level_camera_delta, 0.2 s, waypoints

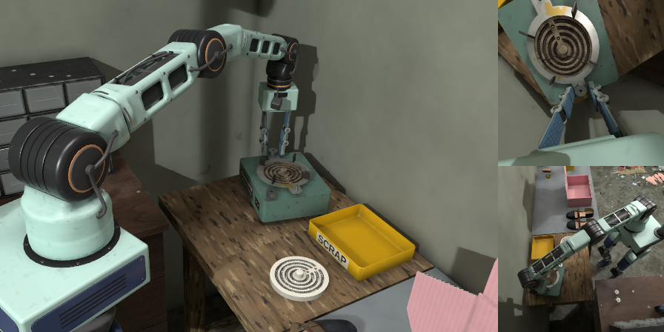R 99 678 1258, -1 100 0, -99 -1 -16, 35. Base. Camera 792, 2 51 86, 100 -5 0

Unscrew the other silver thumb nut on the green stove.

R501500500500511500484 B500500500
